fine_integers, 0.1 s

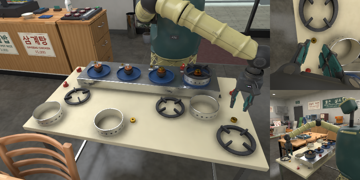R 716 322 111, -1 -1 -100, -26 -97 1, 39. Base. Camera 1365 30 665, -75 -22 -62, -23 97 -6
71606,32242,11059,31016,-4097,-196,3937,0,0,0

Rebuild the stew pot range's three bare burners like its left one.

72075,32698,8135,31102,-4098,2,3937,5,4,1
